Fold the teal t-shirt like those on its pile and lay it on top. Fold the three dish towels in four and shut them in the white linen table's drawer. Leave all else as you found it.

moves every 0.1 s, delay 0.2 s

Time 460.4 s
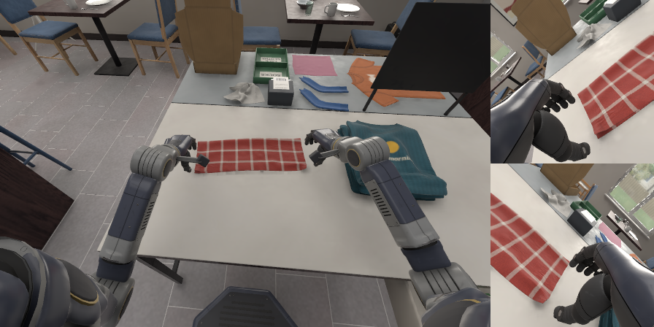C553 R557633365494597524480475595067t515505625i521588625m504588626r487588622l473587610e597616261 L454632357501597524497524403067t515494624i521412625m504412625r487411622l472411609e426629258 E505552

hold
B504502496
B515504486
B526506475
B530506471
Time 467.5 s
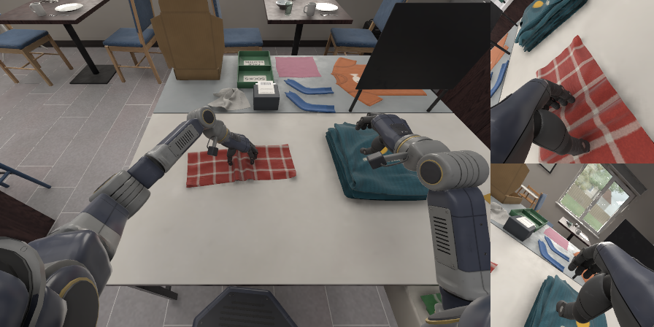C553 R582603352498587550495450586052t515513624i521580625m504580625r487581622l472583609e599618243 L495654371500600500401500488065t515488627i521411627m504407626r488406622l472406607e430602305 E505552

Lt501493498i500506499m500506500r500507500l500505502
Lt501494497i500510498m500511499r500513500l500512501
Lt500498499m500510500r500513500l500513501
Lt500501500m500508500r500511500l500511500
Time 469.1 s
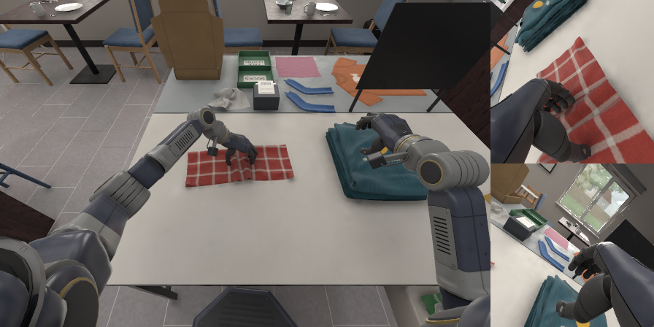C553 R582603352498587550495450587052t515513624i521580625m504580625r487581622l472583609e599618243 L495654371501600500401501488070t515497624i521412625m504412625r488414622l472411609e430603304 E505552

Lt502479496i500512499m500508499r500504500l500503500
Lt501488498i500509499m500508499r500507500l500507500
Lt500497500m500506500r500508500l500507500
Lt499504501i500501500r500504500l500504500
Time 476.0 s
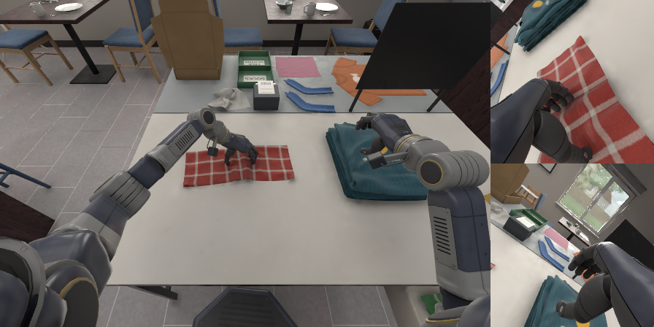C553 R582603352498587550495450586052t515513624i521580625m504580625r487581622l472583609e599618243 L495654371501600500401501488080t516501623i521405625m504407625r487411621l473410609e430603304 E505552

Lt500500501i500499501m500493501r500494500l500495498
Lt500499500m500495500
Lt500503500i500495500m500493500r500495500l499495498
hold
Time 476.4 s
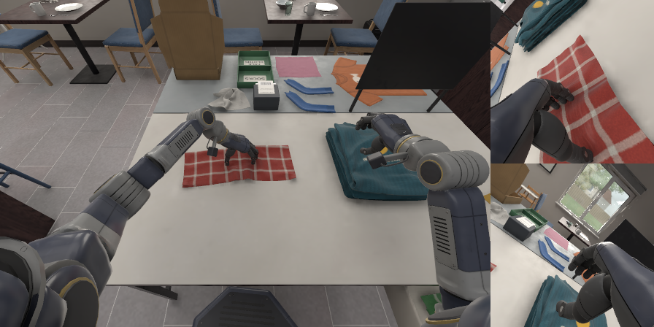C553 R582603352498587550495450586052t515513624i521580625m504580625r487581622l472583609e599618243 L495654371501600500401501488086t515503624i521405626m504401625r487405622l473405607e430603304 E505552

Lt500506500i500495500m500493500r500494500l500496498
Lt500506499
Lt500506498
Lm499498499
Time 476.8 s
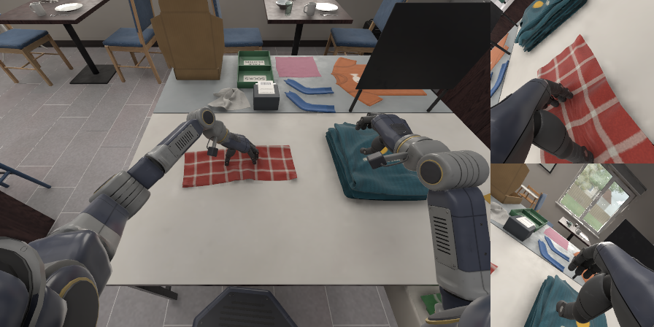C553 R582603352498587550495450586052t515513624i521580625m504580625r487581622l472583609e599618243 L495654371501600500401501488095t515507625i521398625m504395625r487399622l472400605e430603304 E505552

Lt500497501m499499500r500504500l500502501
Lt500490503i500504501m500503501
Lt500489503m500504501r500504500l500502501
Lt500490502i500504501
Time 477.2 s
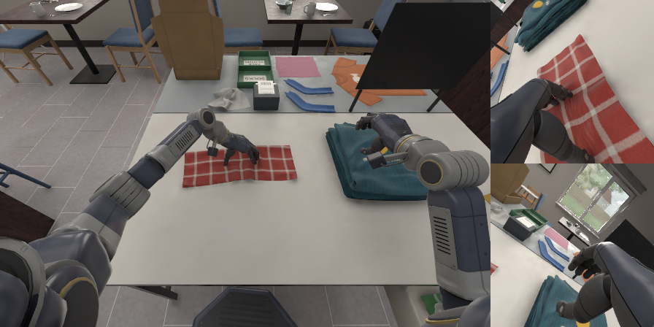C553 R582603352498587550495450587052t515513624i521580625m504580625r487581622l472583609e599618243 L495655371501600500401501488096t515510623i521398625m504393625r487398622l472399604e430603304 E505552

Lt500491501i500503501m500503500
Lt501494501i500501501
Lt501497500
Lt501500500i500499500
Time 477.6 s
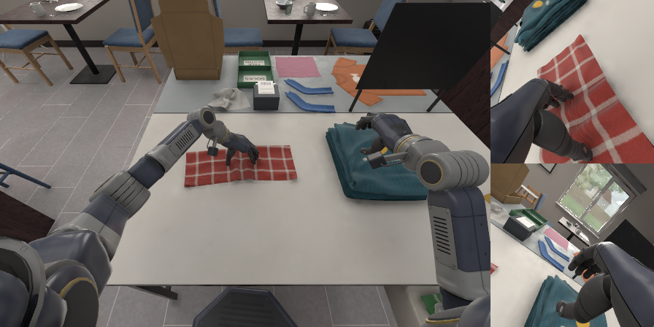C553 R582603352498587550495450586052t515513624i521580625m504580625r487581622l472583609e599618243 L495654371500600500401500488086t514500626i521402627m504397625r487402622l472401605e430602304 E505552

L500501499
L501495499500501499500t501493501i500502500m500502500l500501500
L501487498500503500500t501484501i500507501m500504500
L501487499500504500500t501482500i500509501m500505500r500501500l500501500
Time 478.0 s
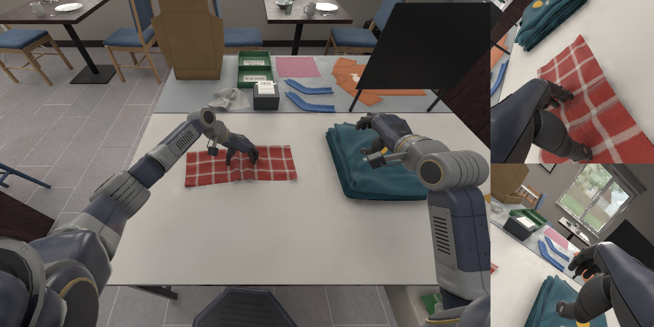C553 R582603352497587550495450587052t515513624i521580625m504580625r487581622l472583609e599618243 L495654371500600500401500488086t515501626i521402627m504397625r487402622l472401605e430602304 E505552

L501492499t500486499i500507500m500505500r500502500l500501501
Lt499515498i500496498l500500501
Li500493498l500502501
L499499499t500514499i500497499m500504500r500504500l500503501
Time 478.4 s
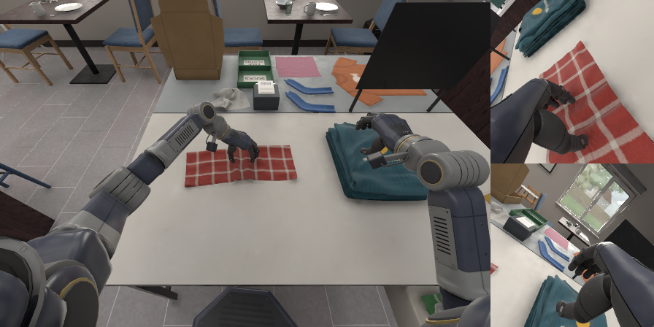C553 R582603352498587550495450587052t515513624i521580625m504580625r487581622l472583609e599618243 L495650371501600500400501492061t516483626i521411628m504402625r487403622l472402606e430601305 E505552

Li500501499
hold
hold
Li500503500m500502500r500503500l499500500
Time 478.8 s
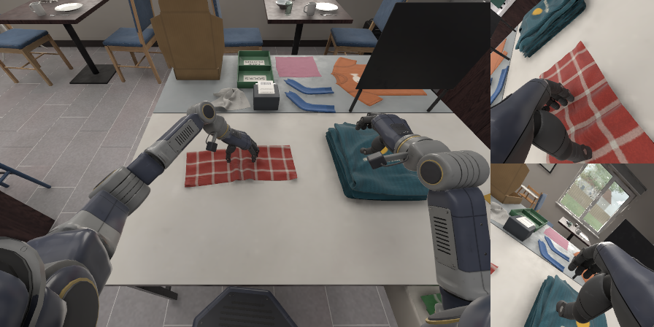C553 R582603352498587550495450587052t515513624i521580625m504580625r487581622l472583609e599618243 L495650371501600500400501492077t515499625i521408625m504407625r487407622l473409608e430601305 E505552

Lt500497500m500504500
Lm500503500
Lr500501500
Lt500498500i500503500m500501500
Lt500501499i500501500
Lt500498500i500503500m500502500r500504500l500501500
Lt499500500r500502500l500499500
Lt500497500i500502500r500503500l499500500
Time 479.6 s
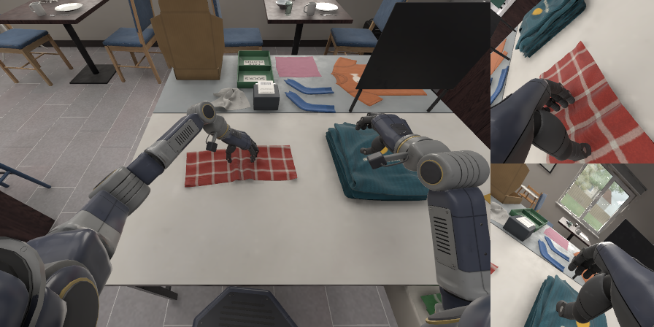C553 R582603352497587550495450587052t515513624i521580625m504580625r487581622l472583609e599618243 L495650371501600500400501492069t515496625i521412625m504411625r487410622l473411609e430601305 E505552

Lt500489500i500506500m500503500l499498499
Lt500497500i500501500m500502500
Lt500494500i500504500m500504500
Lt500500499i500501500r500503500
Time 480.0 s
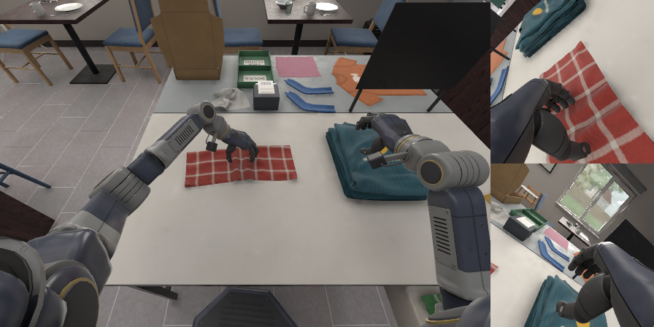C553 R582603352498587550495450587052t515513624i521580625m504580625r487581622l472583609e599618243 L495650371501600500400501492063t515492625i521415625m504413625r487413622l473414610e430601305 E505552

Lt500498500i500502500m500501500r500504500l499500499
Li500502500m500502500r500502500l499500499
Lt500498500m500501500r500505500l499503499
Lt500490499i500505500m500503499
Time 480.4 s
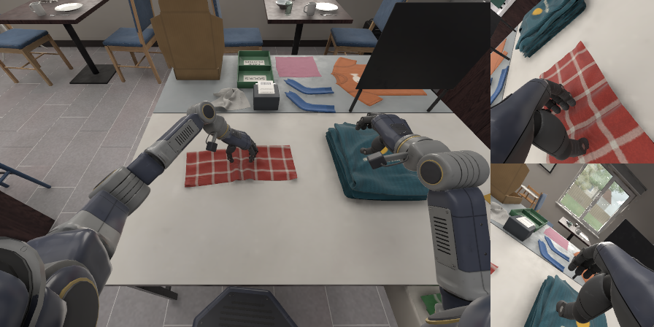C553 R582603352498587550495450587052t515513624i521580625m504580625r487581622l472583609e599618243 L495650371501600500400501492056t515488624i521418625m504416625r487416622l473416611e430601305 E505552

Lt499500500i500501500m500501500l500497498
Lt500493500i500505500m500503500l500499499
Lt500503500i500499500
Lt500502500
